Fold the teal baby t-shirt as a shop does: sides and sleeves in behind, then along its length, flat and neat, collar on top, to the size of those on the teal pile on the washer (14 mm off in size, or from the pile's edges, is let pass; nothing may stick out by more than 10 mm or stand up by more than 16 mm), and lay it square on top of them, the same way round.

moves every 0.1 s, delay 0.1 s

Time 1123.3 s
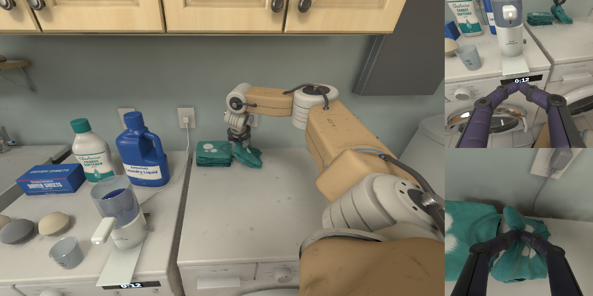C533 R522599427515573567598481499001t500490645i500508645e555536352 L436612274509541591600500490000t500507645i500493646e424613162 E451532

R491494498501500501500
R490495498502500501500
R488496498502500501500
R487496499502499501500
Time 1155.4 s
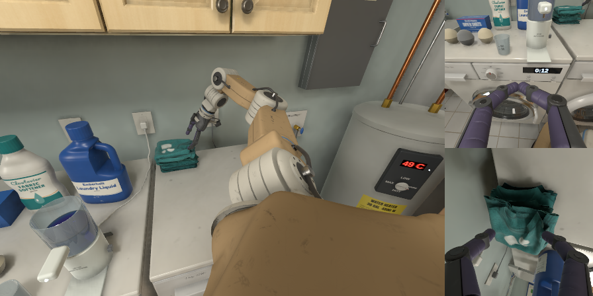C533 R466596420448584515520529406075t500454646i500545646e532544366 L422612241469541586594500535000t500507645i500493646e460613135 E425532

R496496496500500497500i500501500
R493494492501501495500 Li500504498
R491493490501501494500
R491493490500501494500
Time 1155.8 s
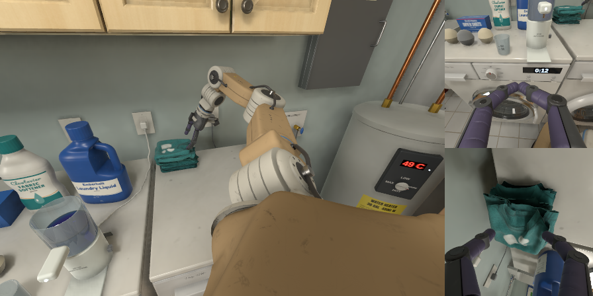C533 R465595418452586516520529406075t500454646i500546646e530542366 L422612241469541586594500535000t500507645i500493646e460613135 E425532

R491495490500502493500
R491496490500502493500
R491496490501501494500
R491496490501501494500
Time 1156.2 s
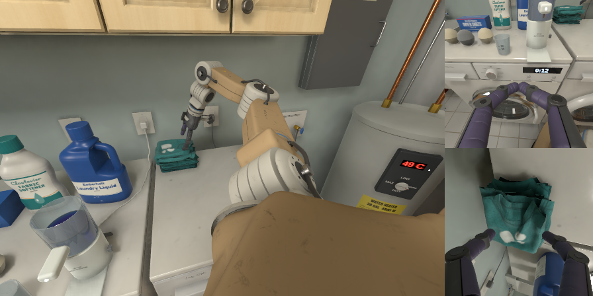C533 R461594415460590517521527406076t500454646i500546646e525538367 L422612241469541586594500535000t500507645i500494646e460613135 E425532

R492498490500501494500
R491498490500501494500
R491498490500501493500
R491499490501502493500 Li500503499
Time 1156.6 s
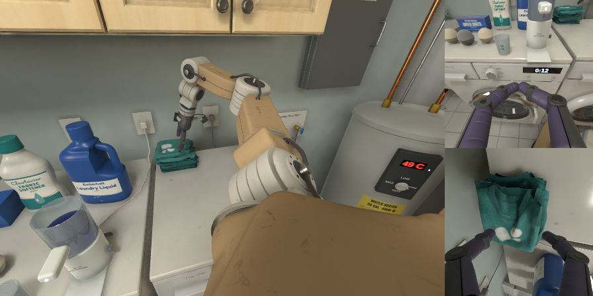C533 R457594412468593518522526406076t500454646i500546646e519535367 L422612241469541586594500535000t500507645i500494646e460613135 E425532

R491499490501502494500
R491499490500501494500
R491500490500501494500
R492501491500501494500
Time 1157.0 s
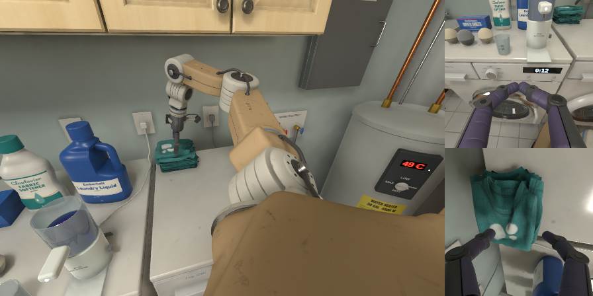C533 R453594409477595519522524405076t500454646i500546646e512531366 L422612241468541586594500535000t500507645i500493646e460613135 E425532

R496500494500501496500
hold
R501498498
hold
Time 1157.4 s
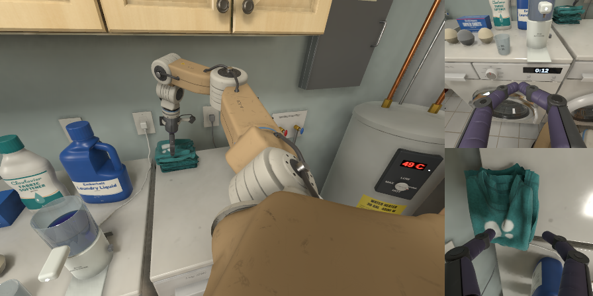C533 R451595407483597519522523405076t500454646i500546646e506529364 L423612241469541586594500535000t500507645i500493646e460613135 E425532

R501499499500500501500t500499499i500501500
R501502501498499505500
R501506503495498509500t500498500i500502500
R501508504493498511500
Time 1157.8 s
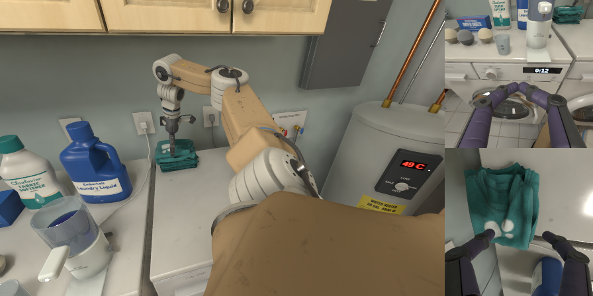C533 R451595407481596518522522405077t500453646i500546646e508530365 L423612241469541586594500535000t500507645i500493646e460613135 E425532

R501508504493499511500t500498500i500502500
R501507502493498512500t500499500
R502507501493498512500
R502507500
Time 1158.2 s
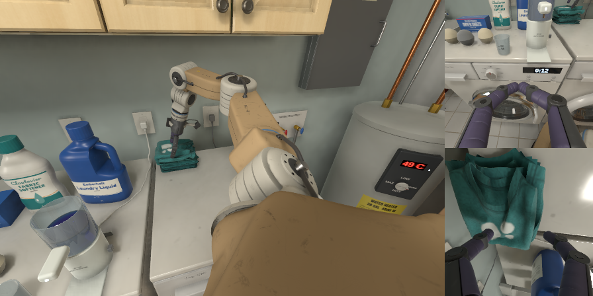C533 R451599409465593508521516404081t500451646i500548646e513535366 L422612241469541586594500535000t500507645i500493646e460613135 E425532

R501506499498500503500
R500506498
R501506499
R501506499
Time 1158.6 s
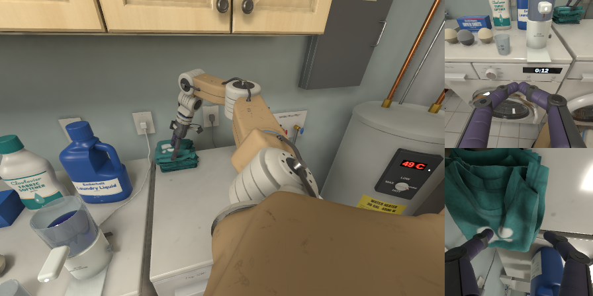C533 R451603409459591503521513403081t500451646i500548646e516538367 L422612241469541586594500535000t500507645i500493646e460613135 E425532

R501505498
R501502498
hold
hold
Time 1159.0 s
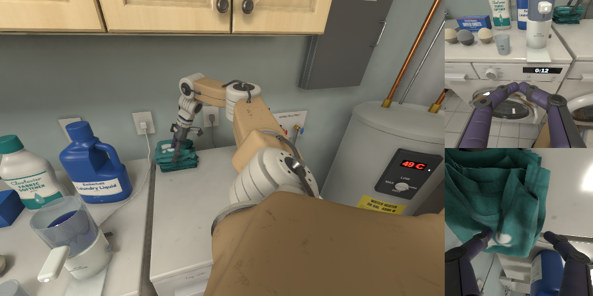C533 R451606409459591504521513403081t500451646i500548646e516539367 L422612241469541586594500535000t500507645i500493646e460613135 E425532

R501500499501500500500
R501502499503500500500
R502503499
hold
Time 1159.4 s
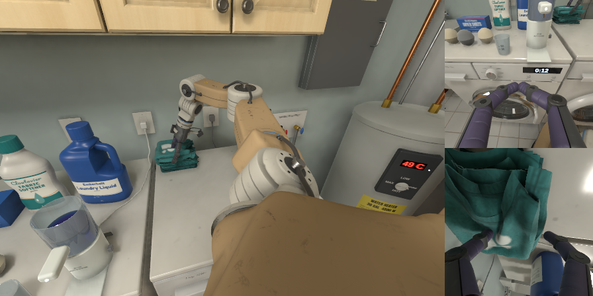C533 R451607409459591506521516403081t500451646i500548646e518539367 L422612241469541586594500535000t500507645i500493646e460613135 E425532

R500499498498500500500
R500499498497500500500
R500499499498500499500
R501499499498500499500
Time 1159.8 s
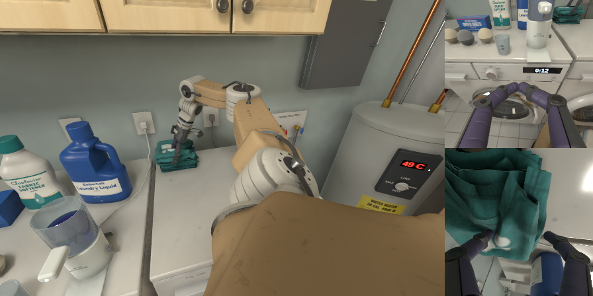C533 R451607409459591503521513403081t500451646i500548646e516539367 L422612241469541586594500535000t500507645i500493646e460613135 E425532

R501499499498500500500
R501499499498500500500
R501499499498500499500 Li500504498
R501500498498500499500
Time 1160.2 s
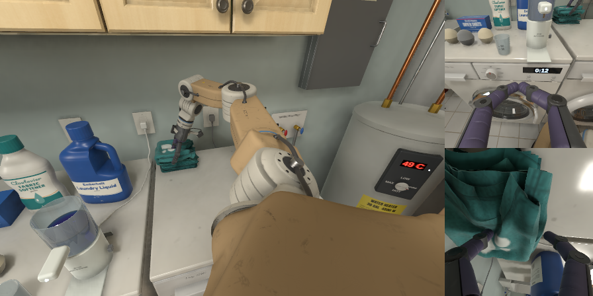C533 R451608409460592500521510403081t500451646i500548646e512538367 L422612241469541586594500535000t500507645i500493646e460613135 E425532

R501500498498500500500
R501498499500500500500 Li500504499
hold
R501498498
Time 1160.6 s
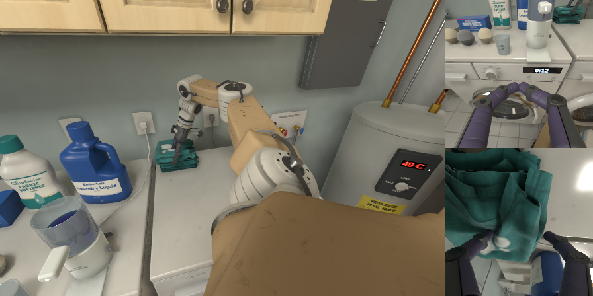C533 R451608409461592500521509403081t500450646i500548646e512538367 L422612241469541586594500535000t500507645i500493646e460613135 E425532

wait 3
Rt500502500i500499500
R500498499t500504500i500495500
R500498500t500501500i500499500
R501498500499500500500t500505500i500493500
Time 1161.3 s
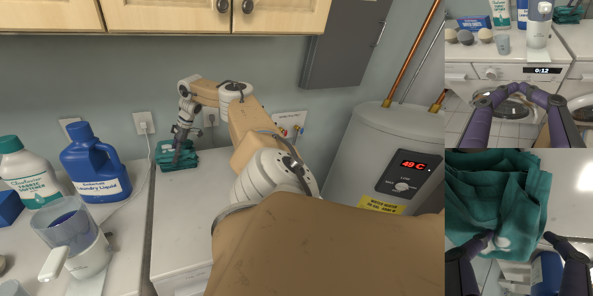C533 R451608410461592500521509403077t500452646i500546646e511538367 L422612241469541586594500535000t500507645i500494646e460613135 E425532

Rt500502500i500499500 Li500503498
R501498499t500505500i500491500
R500498499499500500500t500511499i500483498
R500498499t500514499i500480497
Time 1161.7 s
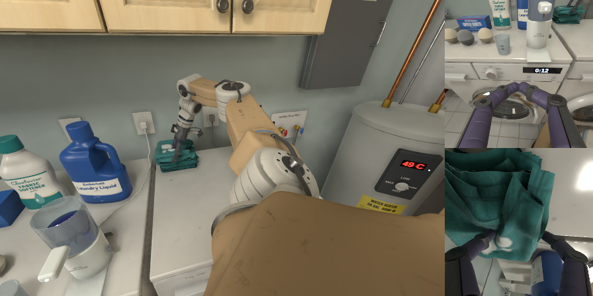C533 R451607410461592499521508403072t500454646i500542647e510538366 L422612241469541586594500535000t500507645i500493646e460613135 E425532

R501498499499500500500t500512499i500486498
R501498500t500509500
R501498500499500500500i500497501
Ri500499501
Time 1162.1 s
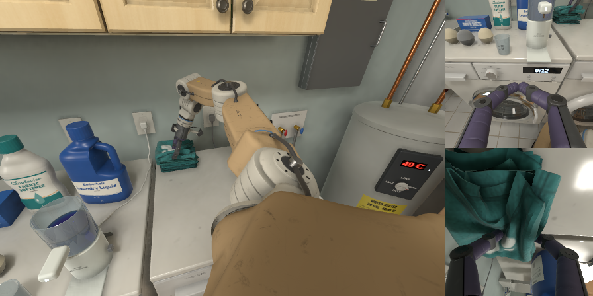C533 R451607410460592498521507403039t500468645i500524644e508537366 L422612241469541586594500535000t500507645i500493646e460613135 E425532

R500498499499500500500t500499500i500504501
R501498499499500499500t500493501i500512502
R501499499499500499500t500490500i500516501
R500499499499500500500t500496501i500508501
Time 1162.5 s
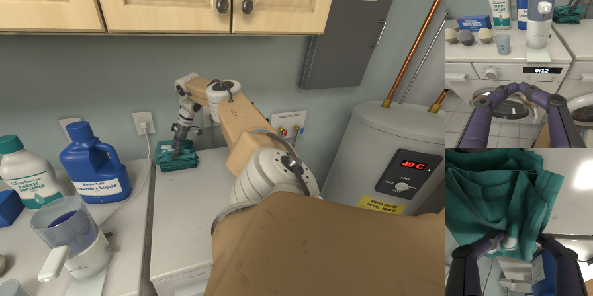C533 R451607411461592496521505402043t500468646i500528646e504537365 L422612241469541586594500535000t500507645i500493646e460613135 E425532

R501499500499500500500t500495500i500506500
R501498499499500500500t500495500
R501498499499500500500
R500498499t500496500
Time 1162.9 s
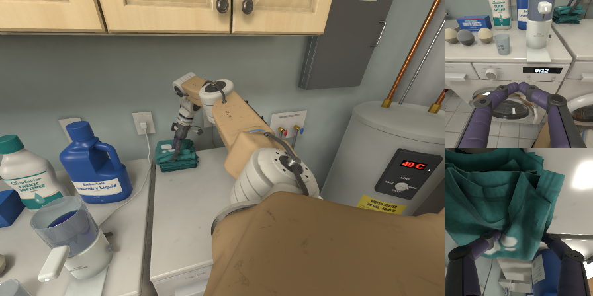C533 R451607412461592495521504402060t500461646i500538647e501537365 L422612241469541586594500535000t500507645i500493646e460613135 E425532

hold
Rt500498501
hold
hold
Rt500499500
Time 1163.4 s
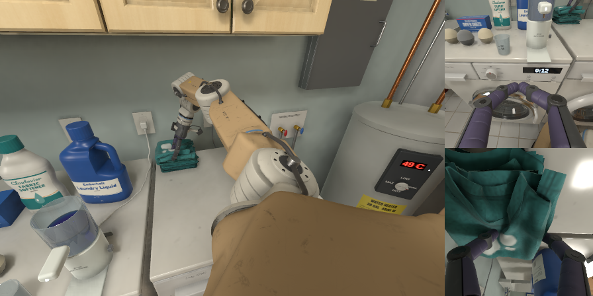C533 R450607412461592494521503402063t500459646i500539647e499537364 L422612241469541586594500535000t500507645i500493646e460613135 E425532

Rt500498500i500502500
R501499498500499499500
R501499497501499499500t500496500i500503500
R501499496
R502499495501500501500t500494500i500504500
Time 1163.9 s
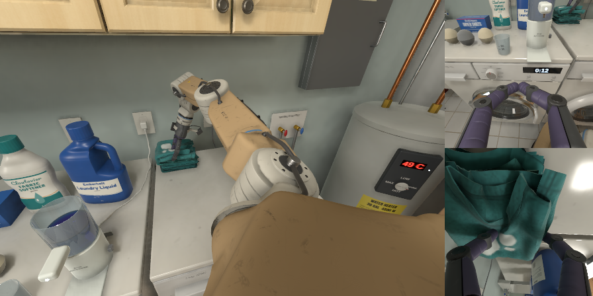C533 R450607411462592495522504403068t500457646i500541647e500537364 L422612241469541586594500535000t500507645i500493646e460613135 E425532

R502499496501500501500i500503500
R502498496t500494500i500504500
R501498495t500495500
Rt500494500i500504500
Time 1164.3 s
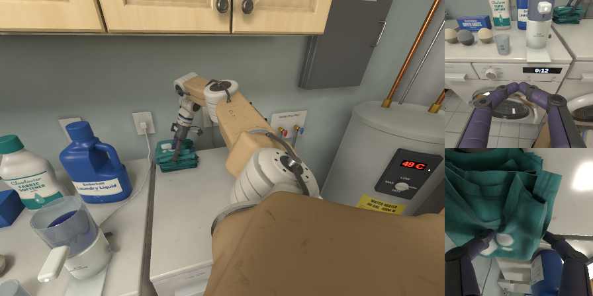C533 R451607411461592496522505403076t500452646i500545647e503537365 L422612241469541586594500535000t500507645i500493646e460613135 E425532

R501499496
R501498496
R501495496t500499499
R501493497t500500499
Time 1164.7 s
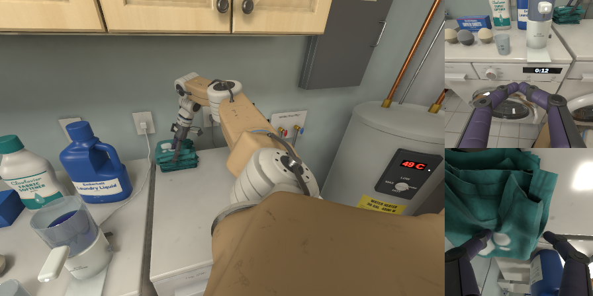C533 R451607410461592496522505403083t500448646i500548647e505537366 L422612241469541586594500535000t500507645i500493646e460613135 E425532

R501491498t500501500
R501490497t500503500
R501490497
R501490497501501499500
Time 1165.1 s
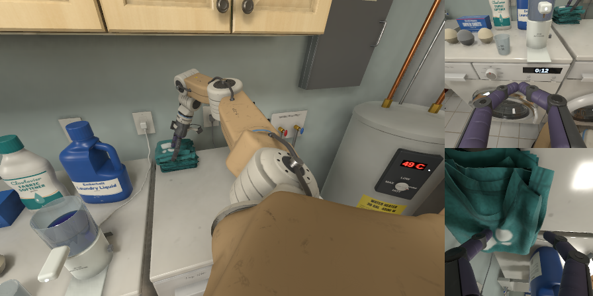C533 R451604409461592496522505403081t500450646i500548647e505536365 L422612241469541586594500535000t500507645i500493646e460613135 E425532

R503489496504501497500
R505488494507500495500
R507486494510500494500
R509485494511500493500
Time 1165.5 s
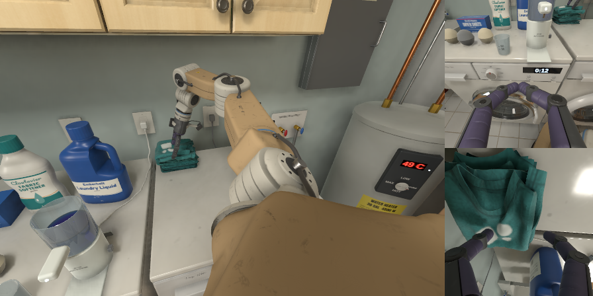C533 R452600408466594502522510403080t500451646i500548647e509534366 L422612241469541586594500535000t500507645i500493646e460613135 E425532

R511485493510501493500
R511486493509501493500
R508491495506500495500
hold
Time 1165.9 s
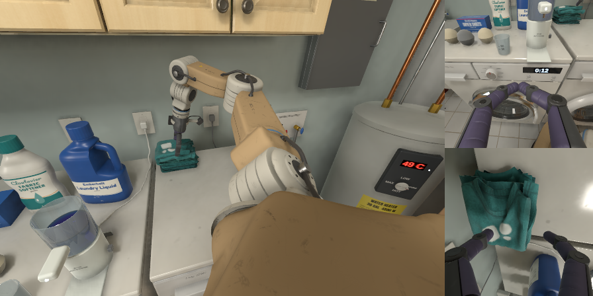C533 R456595407475595516523522405080t500451646i500548647e515533366 L422612241469541586594500535000t500507645i500493646e460613135 E425532

hold
hold
hold
R504498501499501503500t500497501i500504500
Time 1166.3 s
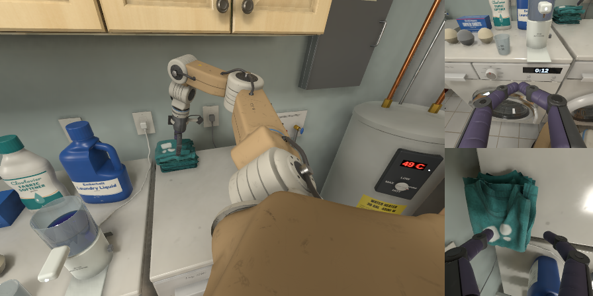C533 R456595407476596517523522405080t500451646i500548647e516532366 L422612241469541586594500535000t500507645i500493646e460613135 E425532

R506498504498502505500t500494501i500507500
R507498505497503506500t500494500 Li500504499
R507499505496503506500t500496500i500505500
R507499505497503506500t500495500i500505500
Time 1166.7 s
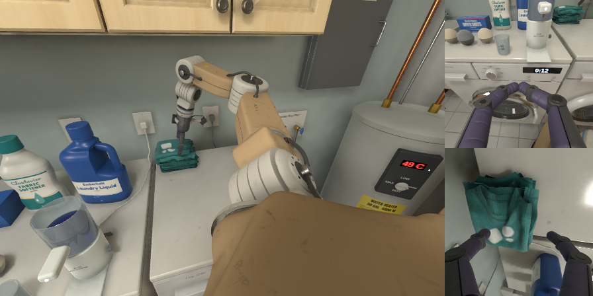C533 R458595409470594514519520404092t500445646i500554647e519534366 L422612241469541586594500535000t500507645i500493646e460613135 E425532

R507499505497503506500
R507498505497503506500t500494500i500506500
R507499505497502506500t500496500
R507499504497502506500t500494500i500507500
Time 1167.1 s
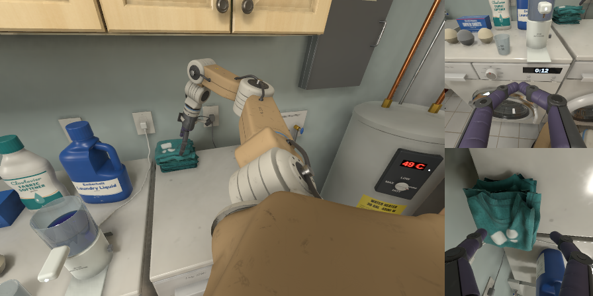C533 R461595411463592511513517402104t500439646i500560647e523536367 L422612241469541586594500535000t500507645i500493646e460613135 E425532

R507499505497503506500i500504500
R507499505497503506500t500496500i500504500
R507500505497503506500t500497500i500504500
R507501505497503506500
